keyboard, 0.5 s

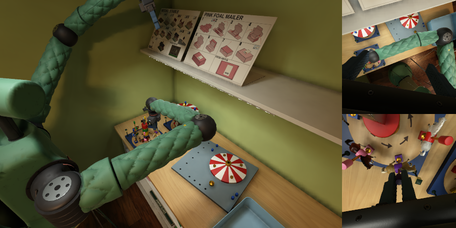R -145 816 986, 1 100 0, 41 0 91, 11. L -68 137 922, 33 94 -12, 6 -15 -99, 110. Base. Camera 968, -2 58 82, 100 4 0

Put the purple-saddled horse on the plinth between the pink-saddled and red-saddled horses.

R> f7 x11
